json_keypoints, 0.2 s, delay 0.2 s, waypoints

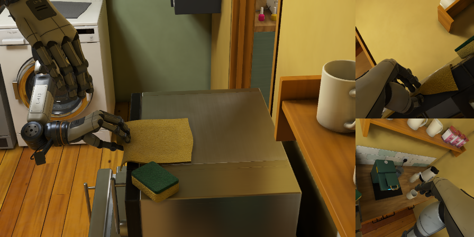R 436 43 327, 0 0 -100, 100 0 0, 96, tips 15 -12 123, 21 106 124, 4 106 125, -13 107 122, -28 104 102. L 283 285 3, 61 58 -54, -39 -37 -84, 13, tips 15 -32 125, 21 -60 126, 4 -59 125, -13 -57 122, -28 -57 109. Camera 1088 -380 700, -58 63 -52, 74 67 -2
{"right": {"points": [436.5, 43.0, 447.1, 378.4, 43.2, 327.1, 494.4, 43.0, 327.1], "thumb": [14.9, -12.0, 123.1], "index": [21.1, 105.6, 124.2], "middle": [3.9, 106.3, 125.3], "ring": [-12.6, 106.7, 121.6], "little": [-28.2, 104.3, 102.2]}, "left": {"points": [209.4, 214.9, 67.2, 276.4, 278.8, -10.8, 289.0, 290.9, 16.7], "thumb": [15.1, -31.8, 124.5], "index": [21.4, -59.5, 125.8], "middle": [4.2, -59.3, 125.3], "ring": [-12.8, -57.4, 121.8], "little": [-27.6, -57.1, 109.3]}}

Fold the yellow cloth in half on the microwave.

{"right": {"points": [436.5, 43.1, 447.1, 378.4, 43.2, 327.1, 494.4, 43.1, 327.0]}, "left": {"points": [209.9, 215.0, 71.1, 278.9, 280.9, -2.4, 287.5, 289.1, 16.4], "thumb": [15.1, -36.8, 124.5], "index": [21.4, -52.9, 125.9], "middle": [4.2, -53.7, 125.4], "ring": [-12.9, -51.3, 121.8], "little": [-27.7, -52.1, 109.3]}}
